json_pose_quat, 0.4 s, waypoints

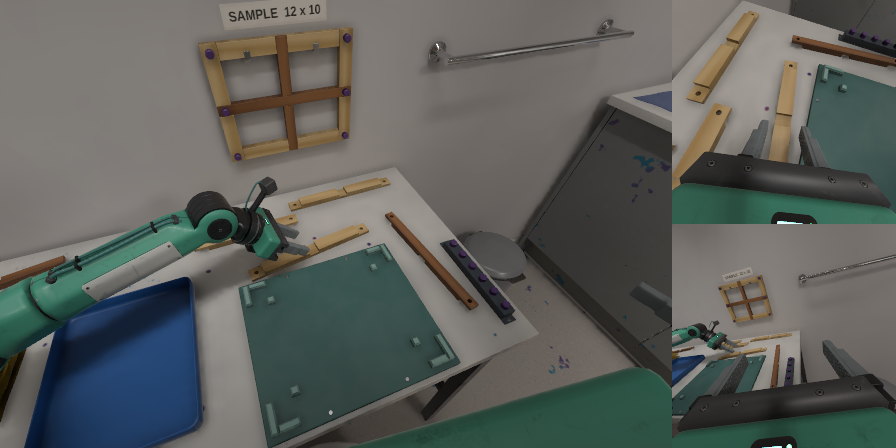R 251 -484 246, 95 29 -9, 28 -96 -4, 110. L 578 -34 53, 19 -67 -72, -96 -28 0, 46. Base. Camera 131 -19 572, 67 -15 -72, -22 -97 0
{"right": {"position": [0.251, -0.484, 0.246], "rotation": [0.111, -0.733, -0.092, -0.664], "gripper": 0.110}, "left": {"position": [0.578, -0.034, 0.053], "rotation": [0.227, 0.741, -0.557, 0.300], "gripper": 0.046}, "base": [0.000, 0.000, 0.000]}

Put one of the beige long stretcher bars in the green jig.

{"right": {"rotation": [0.111, -0.733, -0.092, -0.665]}, "left": {"position": [0.578, -0.033, 0.019], "rotation": [0.223, 0.741, -0.558, 0.300]}}
